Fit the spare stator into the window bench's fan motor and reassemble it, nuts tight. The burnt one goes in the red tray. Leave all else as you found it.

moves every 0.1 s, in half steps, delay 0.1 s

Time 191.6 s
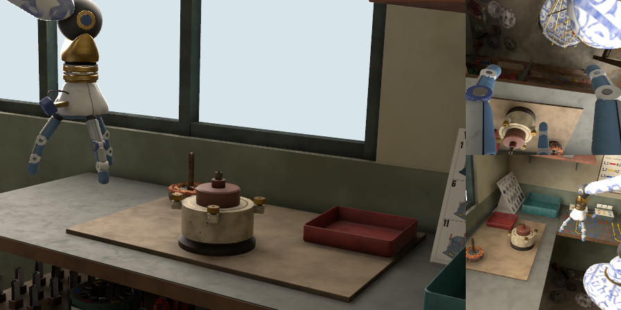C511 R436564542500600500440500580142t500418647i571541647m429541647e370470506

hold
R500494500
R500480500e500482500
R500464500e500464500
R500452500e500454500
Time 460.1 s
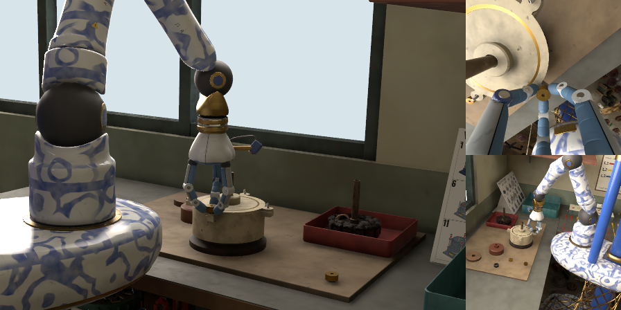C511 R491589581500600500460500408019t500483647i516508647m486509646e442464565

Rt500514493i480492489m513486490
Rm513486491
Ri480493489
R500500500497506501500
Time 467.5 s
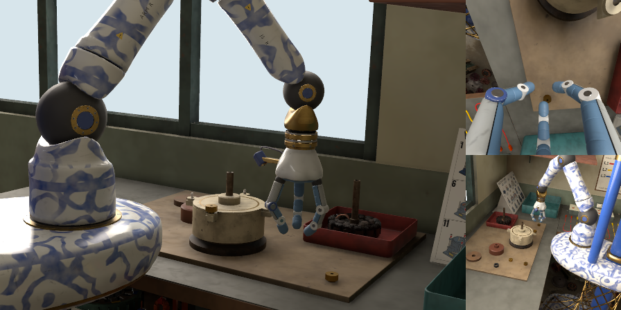C511 R536594557499600500586501551035t500475647i522513646m478513647e482472551

R565548465501418498500
R552544472501426498500e556540478
R536538481501448498500e539532487
R519528490500474500500e524524493
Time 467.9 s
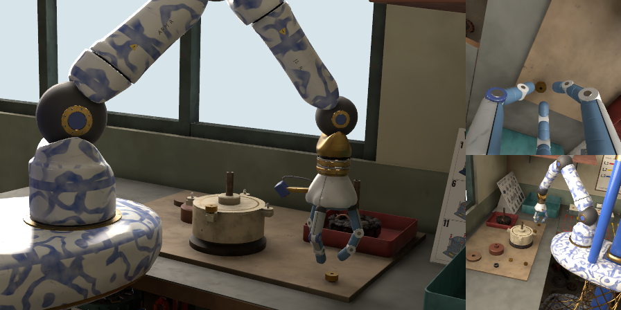C511 R548604551499600500550500587035t500475647i522513646m478513647e494481546

R506516497498490499500e511512497
Re503502499
R500500500
hold
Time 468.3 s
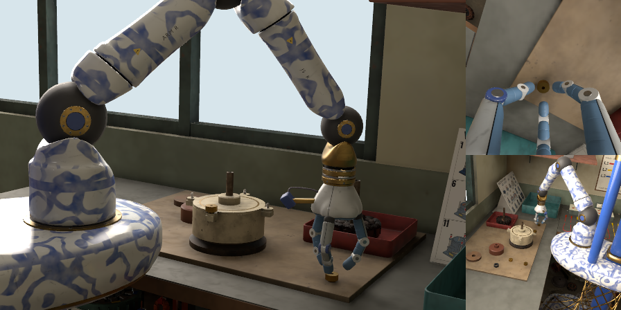C511 R549606550500600500546500589035t500475647i522513646m478513647e496482546

hold
R499506502
R497514501
R497520501
R500522500
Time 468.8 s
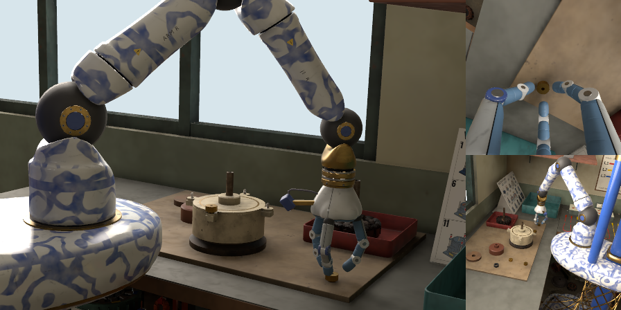C511 R548608550500600500546500589035t500475647i522513646m478513647e497483546

R500520500
R500516500
hold
hold
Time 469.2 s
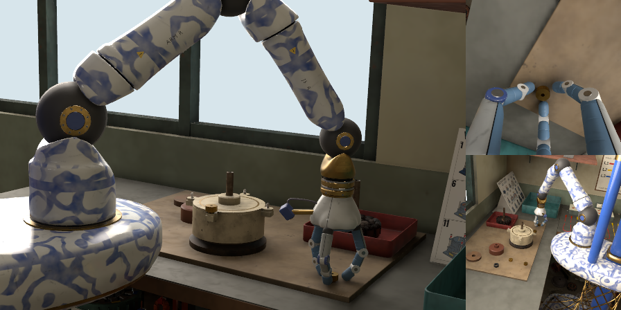C511 R548612550500600500546500589035t500475647i522512646m478513646e499485546

Rt500503500i498499500m502499500
R498502499t500505500i496498500m504497500
hold
Rt500505500i496498500m504497500
Rt500505500i496498500m504497500
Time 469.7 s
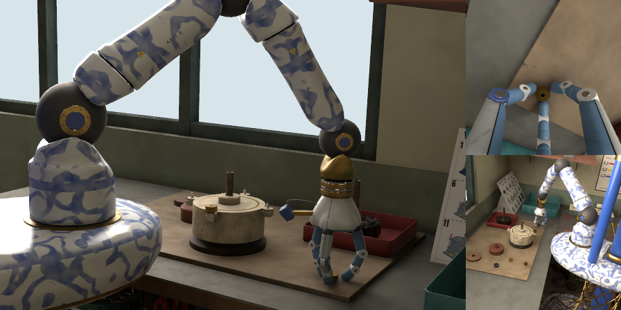C511 R548612550500600500546500589028t500479647i519511646m480512647e498485546

Rt500505500i496498500m505497500
Rt500503500i499499500
R496500500t500499500i501500500m506496499
R496492500501498503500m506496499
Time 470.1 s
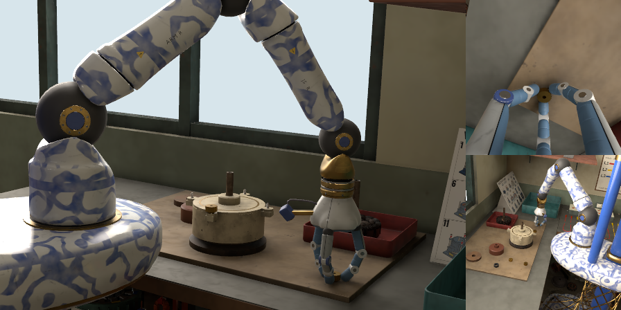C511 R549611550501600500546500589022t500484647i516510647m481511648e498485546

R495478504502488501500t500503499i497498499m504497498
R489464517500460500500t500510496i489494495m508495495
R478456531500432500500t500514494i483491492m514492492
R468450549500410500500t500514494i482490491m516491491
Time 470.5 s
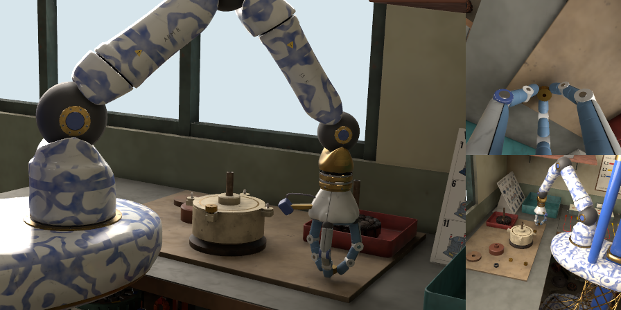C511 R546606553500600500528500596019t500484647i517510647m485509646e494480545

R460444560499398502500t500513494i483490491
R455442569499394502500m516491491
R452444574500394500500
R452446574500396500500
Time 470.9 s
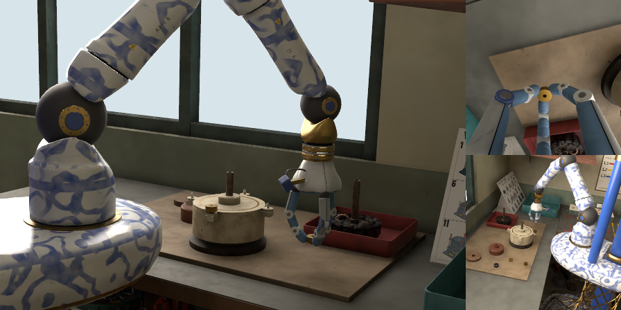C511 R538595566500600500455500590018t500485646i516510646m485509646e486473543

R449448575500394500500
R450452573501392503500e471482502
R452458570501394503500
R460466565500402500500
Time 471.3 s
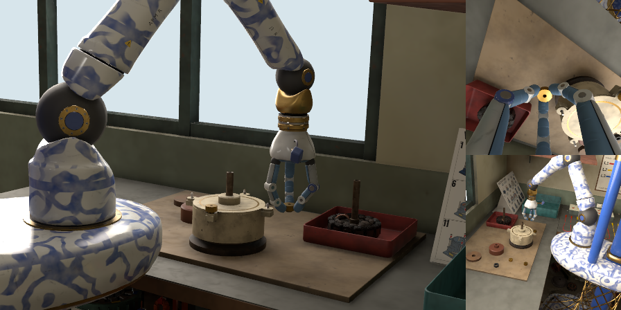C511 R528584582500600500405500532018t500485646i516510646m485509646e479468543

R467476552500416500500
R475490537501446503500
R485502524502476501500
R493506512502492501500t500510495i485492492m514493493
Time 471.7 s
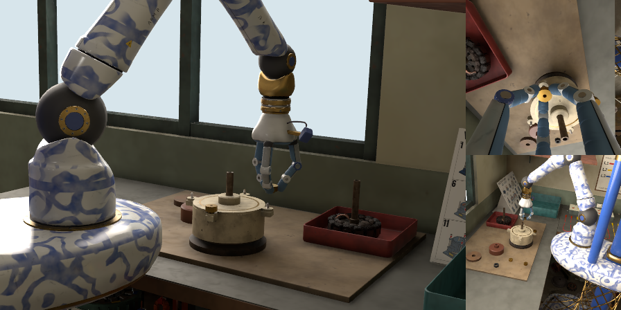C511 R521580591500600500402500481018t500485646i516510646m485509646e479468544

Rt500508496i488493494m511495494
hold
hold
R500508500
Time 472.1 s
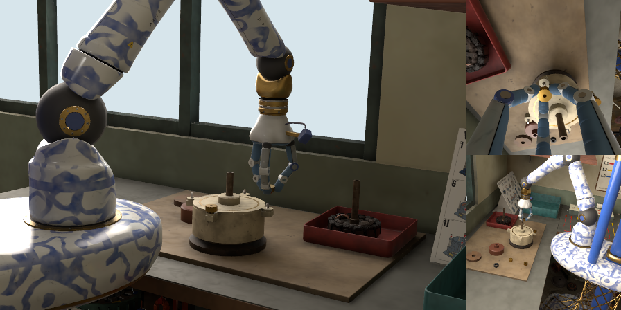C511 R521581592500600500402500479019t500485646i516510647m485509646e479468544

R499518502
R501524503
R499524502
R500522500
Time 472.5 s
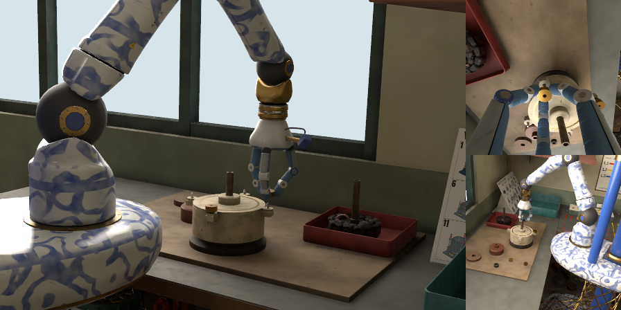C511 R521585593499600500402500479019t500485646i516510647m485509646e481470546

R500518500
R500510500
hold
Ri487494493m511494495
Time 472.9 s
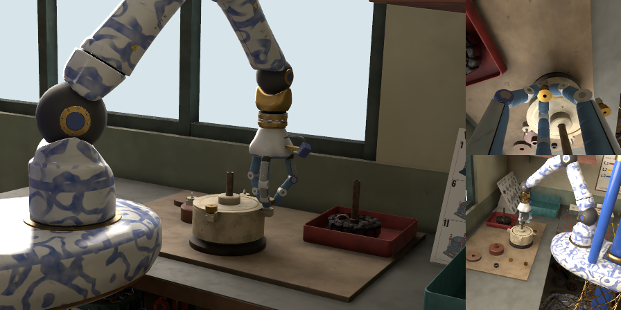C511 R521588593499600500402499479019t500485646i516510647m485510646e483471547

Rt499509496i485492492m513493494
R500500500500502500500t499511495i483491491m515492492
R500502500500516500500m516491492
R500502500500534500500t499509496i485492492m513493493
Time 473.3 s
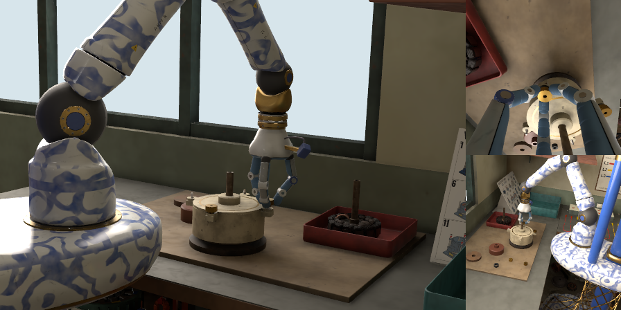C511 R521588593500600500401500484018t500486646i516510646m485510646e482471547

R498502499500564500500t499507497i487494494m511494495
R496502500500590500500t499509496i485493493m513493493
R496502500500602500500t499510495i483492491m514492492
R496502500500598500500t499511495
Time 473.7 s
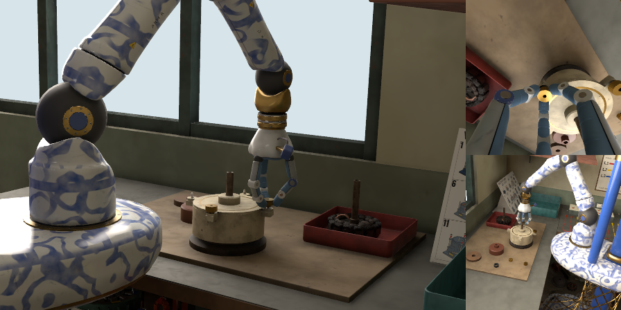C511 R521588592500600500409500541019t500485646i516509646m485509646e479470550

R496502500500564500500
Rt499512495i483493492
Rt499512494
hold
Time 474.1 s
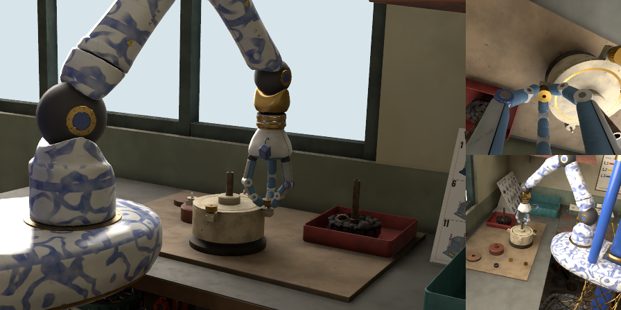C511 R520588592500600500424500564018t500485646i515509646m484509646e478470552

Rt499509496i488495495m511495495
Rt500503499i496498498m504498498
Rt500499500i501500500m499500500
Rt500499500i501501500m499501500
R498502499t500499500i501501500m499501500
R498500492t500499500i502502500m498502500
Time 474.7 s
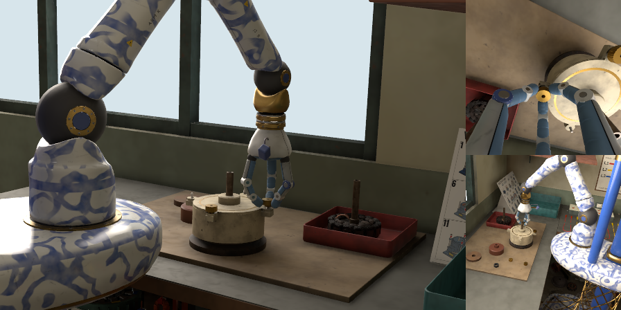C511 R520588592500600500423500564023t500482647i517510646m482509646e478470552

R498496483t500494499i505503500m495503500
R509496475t500492499i505503500m494504499
R521498470t500494500m496503499
R520500463
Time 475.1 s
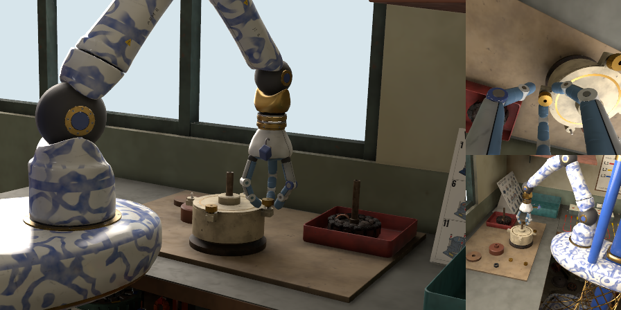C511 R522588588500600500423500564039t500475646i522513646m473516647e478469549

R508500456m502499499
R481498460m504499499
R460498473m505499499
R455500503
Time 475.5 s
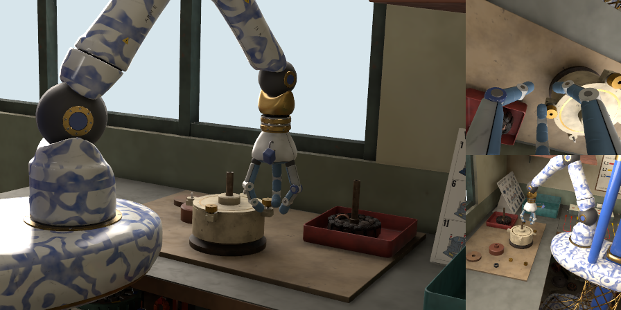C511 R520588580500600501424500565038t500474647i522513646m473510646e476466545

R462502532m504503500
R484502546m501506502
R505502544m497508503
R521502532m493506504
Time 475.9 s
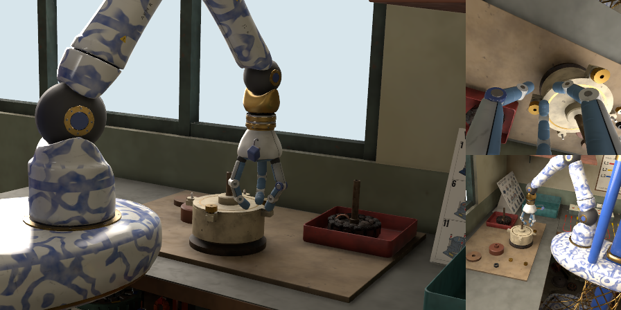C511 R515588587500600500423500564034t500474647i522513646m483514645e475467549

R532502517m493503503
R534500501m494502502
R532500483m497499501
R521500466m499497500
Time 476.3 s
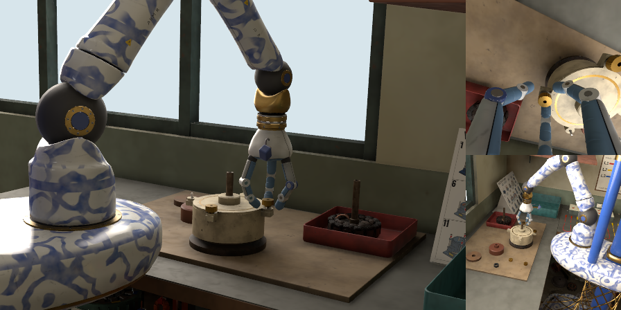C511 R522588588500600500423500564041t500474647i522513646m473521649e478469549

R506500456m502495499
R482500458m505493498
R458500472m507494497
R454498504m506497498
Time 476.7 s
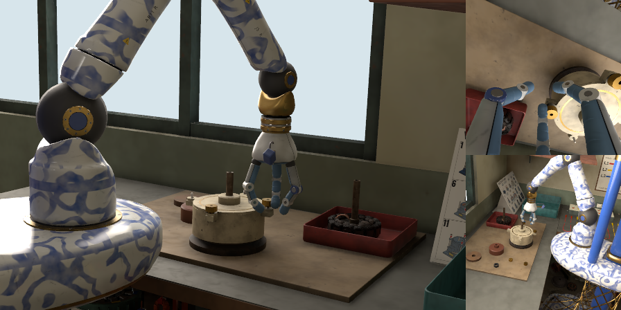C511 R520588580500600501424500565038t500474647i522513646m473510647e476467545

R462500532m505500499
R485502544m501504500
R504502543m497507502
R522502535m492508504
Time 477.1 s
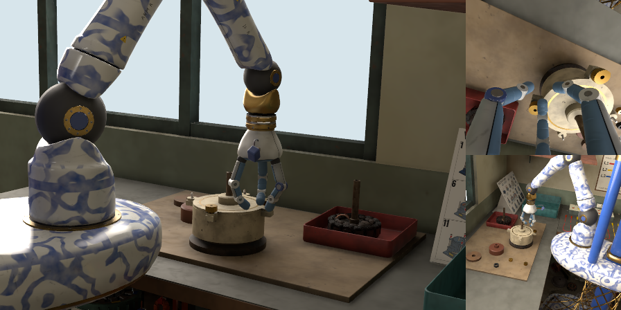C511 R515588587500600500423500564030t500474647i522513646m487510642e475467548

R531502522m488506505
R537502502m487505504
R535502483m488498503
R524500465m493495501
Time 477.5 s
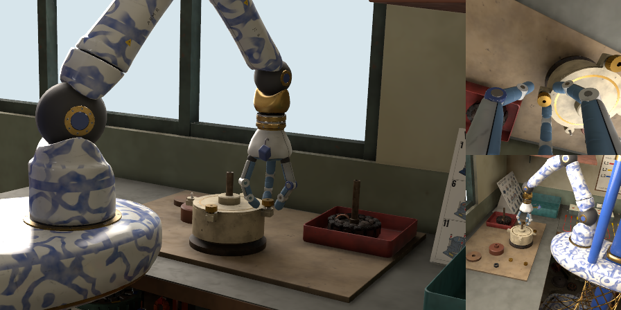C511 R522588588500600500423500564042t500474647i522513646m472521648e478469549

R508500456m499494500
R483500461m503495499
R462500474m504496499
R456498505m506498499
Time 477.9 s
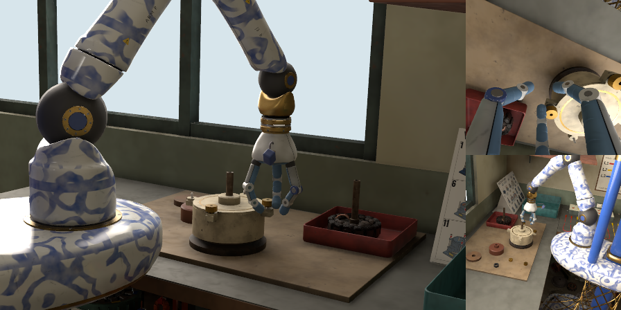C511 R520588580500600501424500565040t500474647i522513646m469509647e476467545

R462500532m507503499
R481502547m503508500
R502504547m497511502
R522504535m491510504
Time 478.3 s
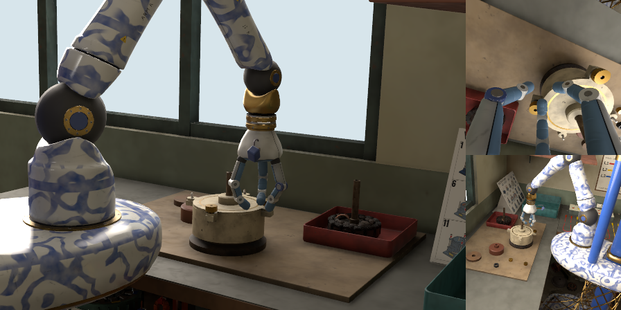C511 R515588587500600500424500564030t500474647i522513646m486511643e475467548

R532502520m487506505
R536502501m488504504
R534500484
R523500467m497497501
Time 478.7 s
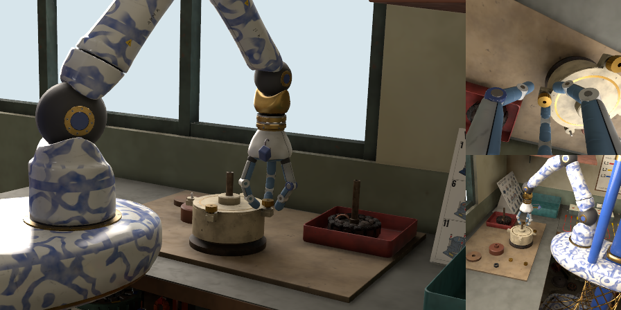C511 R522588588500600500423500564042t500474647i522513646m472521648e479469549

R508500456m500495500
R481500460m503494499
R460500473m505495498
R456498505m506498498
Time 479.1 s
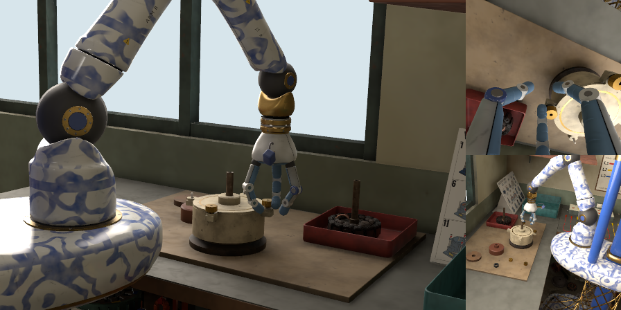C511 R520588580500600501424500565040t500474647i522513646m469509647e476467545

R464500533m507503499e483496523
R481502547m503507501
R502504547m497509503
R522504535m492508504
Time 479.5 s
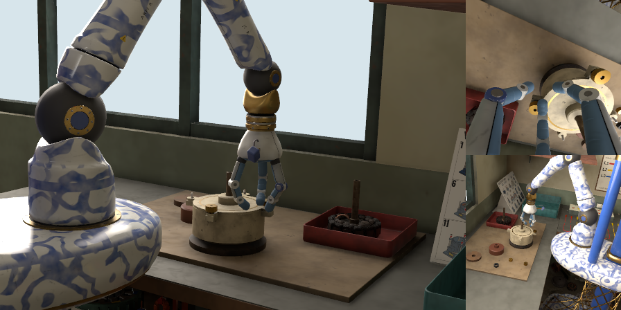C511 R515588587500600500424500564031t500474647i522513646m485511644e474467549

R531502522m489505504
R525500521m490503503
R513500521m493500501
R505500516m498497500
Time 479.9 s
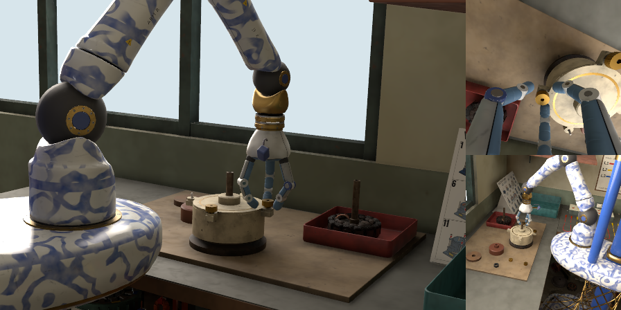C511 R520589591500600500423500564040t500474647i522513646m474518648e478470552

Rm502495499
Rm504496499
hold
R498500499
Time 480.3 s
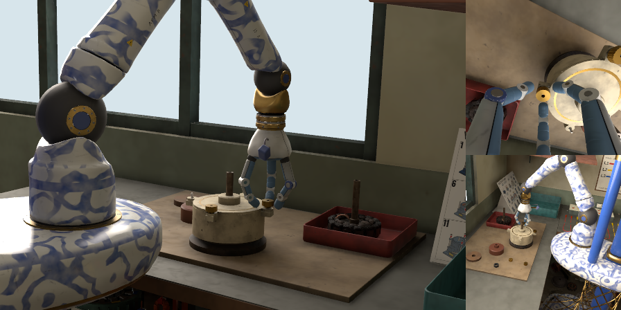C511 R520589592500600500423500564037t500474647i522513646m477514647e478470552

R498498492m501499500
R501498482
R511500476
R520500472
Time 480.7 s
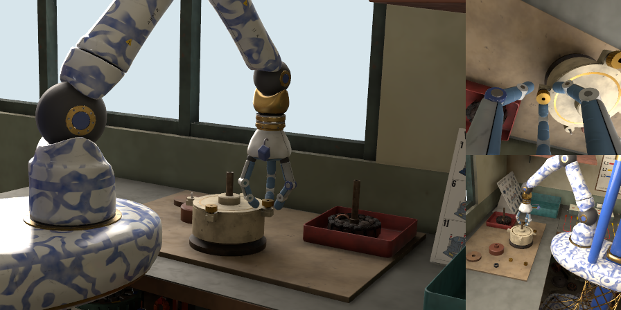C511 R520588589500600500423500564038t500474647i522513646m475515648e478469550

R519500462
R507500454m505496498
R482500458m507497498
R462500474m506499498
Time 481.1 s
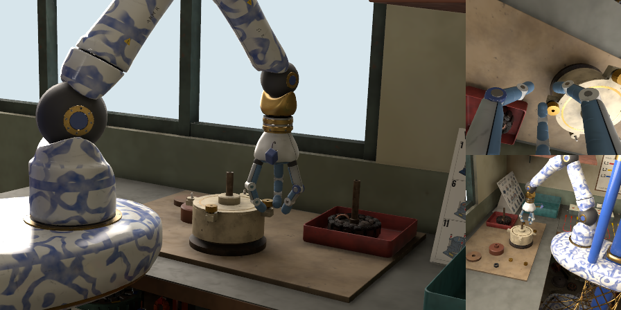C511 R522589581500600501424500564036t500474647i522513646m476511647e477468546

R457500504
R465500531
R486500542m499504501
R505502541
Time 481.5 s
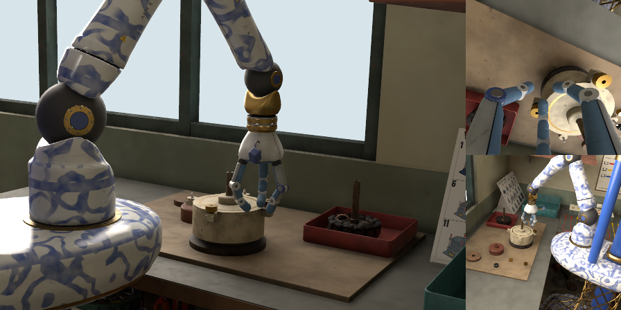C511 R515588585500600500423500564032t500474647i522513646m484511644e474466548

R522502530m494503503
R532502516m493502503
R535500499m492501502
R534500480m493496501
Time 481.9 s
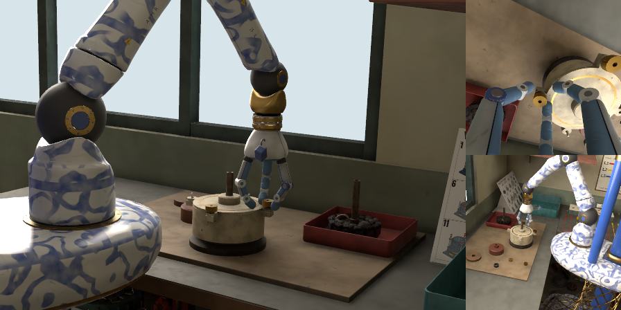C511 R520589589500600500423500564039t500474647i522513646m478520647e478469550

R525500463500502500500m496493500
R510500453m501492499
R483500456m505493498
R460498473m505496498
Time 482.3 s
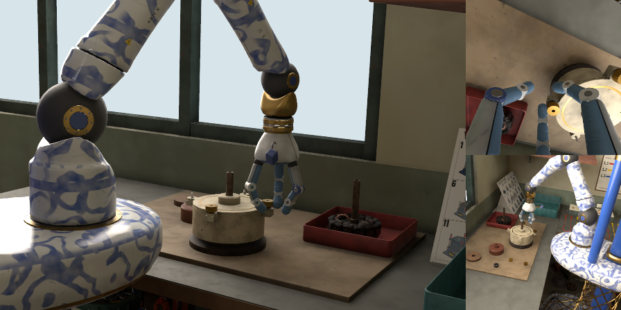C511 R522589581500600500424500565039t500474647i522513646m473512647e478468546

R457498504m505499499
R465500531m503501500
R485502544m500504501
R504502543m496507503
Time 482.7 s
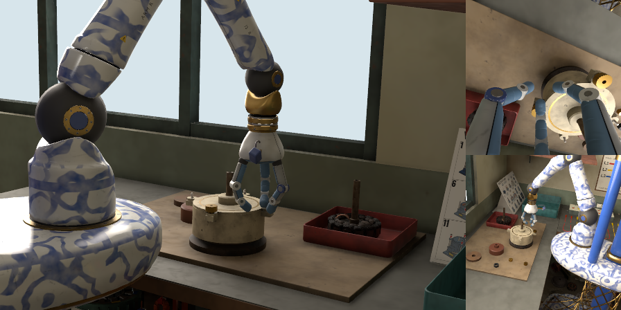C511 R515588585500600500424500565029t500474647i522513646m485505643e474466548

R521502532m492510505
R532504520m487508506
R538504501m485506505
R536502484m487501503
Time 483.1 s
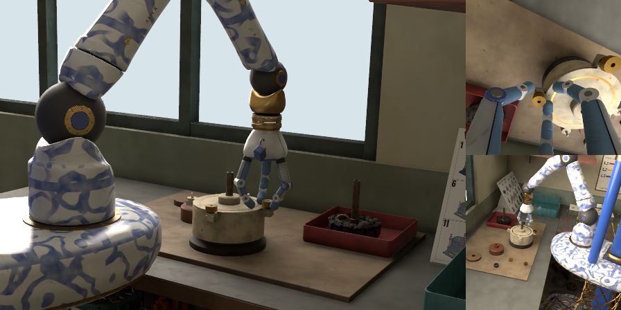C511 R520589589500600500423500564039t500474647i522513646m478521648e478469550

R524500465m494497500
R508498456m499494499
R484498459m503492499
R461500472m507493498
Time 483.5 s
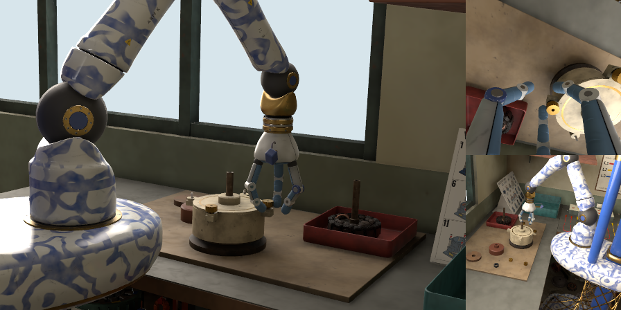C511 R522589581500600500424500565042t500474647i522513646m468514648e478468546

R457500504m508496498
R464500533m507499498
R484502546m503503500
R504502543m497507503
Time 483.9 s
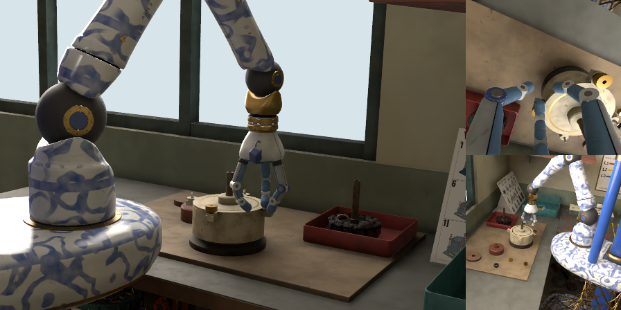C511 R515588585500600500424500565030t500474647i522513646m484504642e475466547

R521502532m492510505
R530502524m487510506
R528504524m483508507
R520504525m478503507
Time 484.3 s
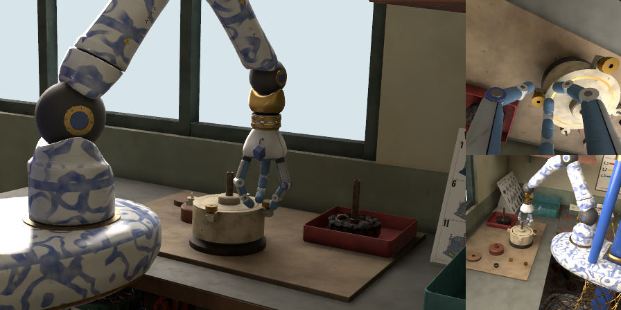C511 R519588590500600500423500564035t500474647i522513646m486519645e477469550

R509504516m482498504
Rm498496500
Rm505496498
hold
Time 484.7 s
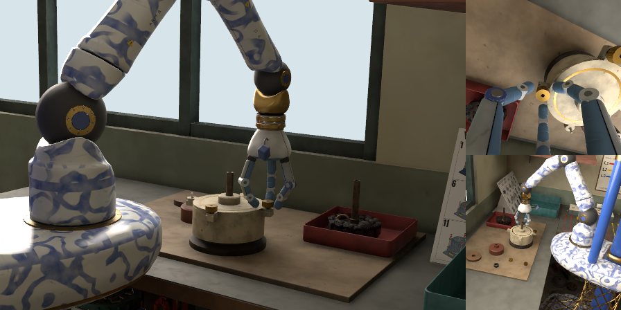C511 R520589592500600500424500565039t500474647i522513646m473515648e478470551

Rt500502500i499499501m505497499
Rt500503499i498498499m505497498
R500500500500498500500t500504499i496497499m505497498
R500500500500494500500t500501500i499500500m501500500
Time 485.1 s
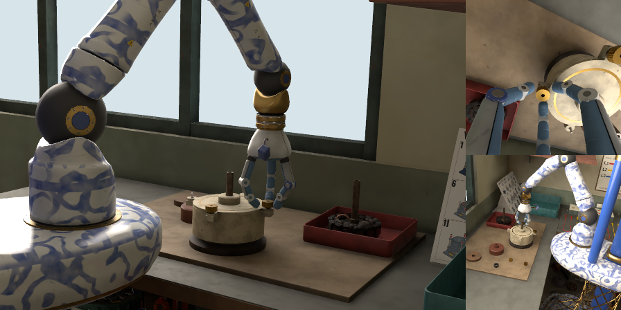C511 R520589592500600500423500564031t500477646i520512646m480511646e478470551

R500500500500486500500
R500500500500456500500i501501501m499501501
R500500500500422500500t500499500
R500500500500406500500
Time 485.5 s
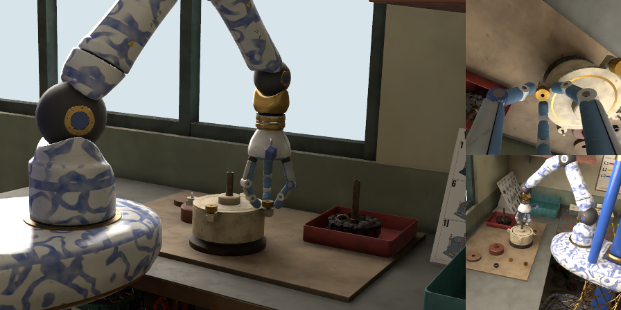C511 R520589592500600500407500537032t500476646i521512647m479512646e480470550

R500500500500404500500
R500500500500404500500
R500500500500410500500
R500500500500444500500e507504492
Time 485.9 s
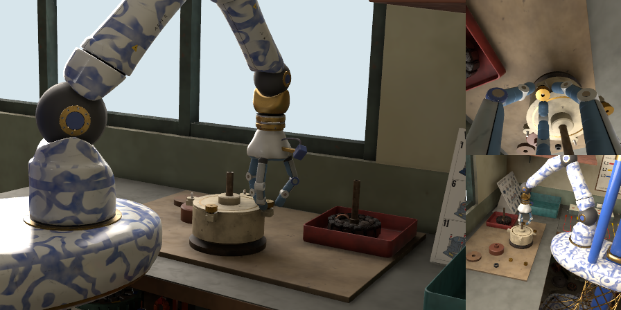C511 R520589592500600500405500470032t500476646i521512647m479512646e484471545

R500500500500478500500
hold
hold
Rt500502500i498498500m502499500
R500502500500502500500t500505500i496497500m504498500
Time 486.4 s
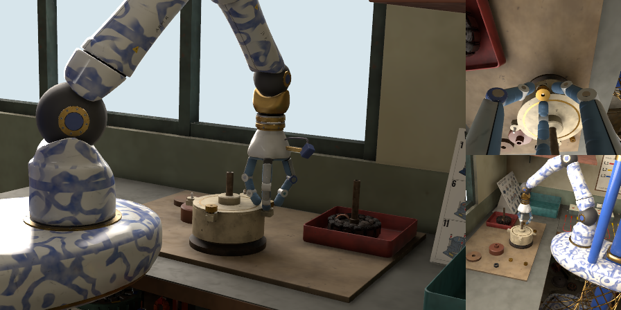C511 R520589592500600500408500460032t500476646i521512647m479512646e484472545

R500502500500504500500i496497500m504497500
R500500500500506500500t500505500i495497500m504497500
R500498500500510500500t500505500i495497500m504497500
R500500500500520500500t500499500i499500500m504498500
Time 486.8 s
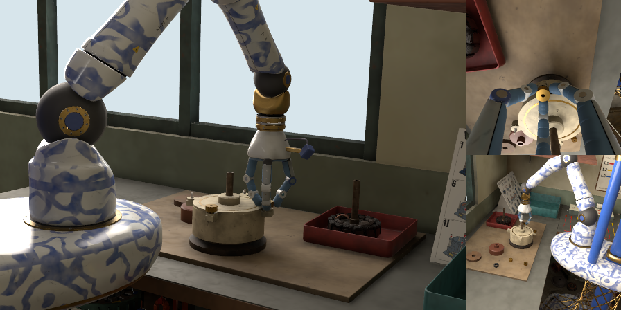C511 R520589592500600500407500464022t500481647i517509647m484509647e484472545

R500500500500554500500t500503499i496498498m503499499
R498500499500592500500t500508496i490494494m508495495
R501500498500612500500t500513494i485492491m513491492
R500500500500614500500t500514493i483491490m515489490
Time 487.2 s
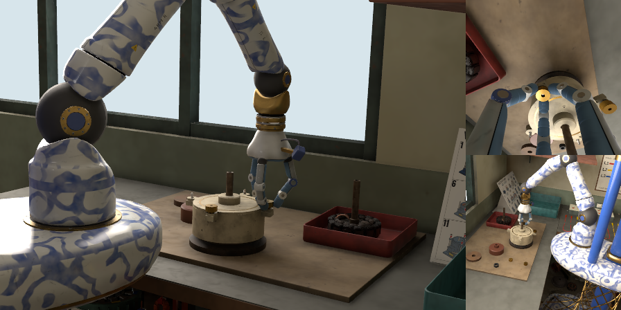C511 R520589592500600500401500511019t500481647i515508646m485509646e481471549

R500498500500616500500i484492491m515489491
R498498499500616500500t500513494
R499498497500614500500m514489491
R499498497500616500500
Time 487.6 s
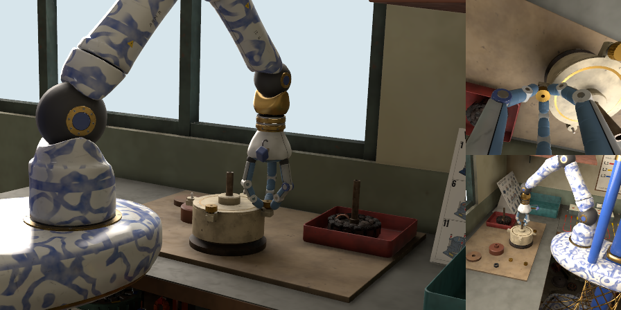C511 R520589592500600500442500581018t500482646i514508646m486509646e477470553

R498498499500616500500
R498498499500614500500
R499498497499614502500
R499498497499614502500e478502531
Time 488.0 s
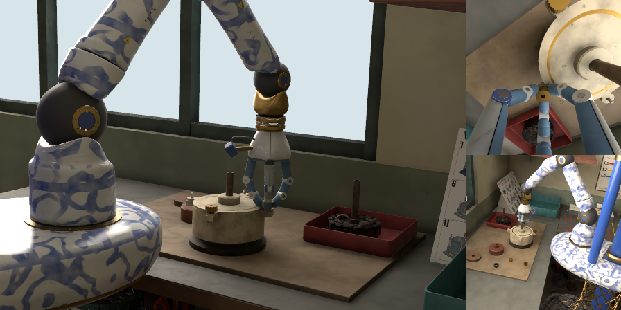C511 R520589592500600501522499597018t500483646i514509646m485510646e473470558

R498500499500616500500
R498498499498616499500i485490492m514487491
R499498497500616500500
R498500499500616500500
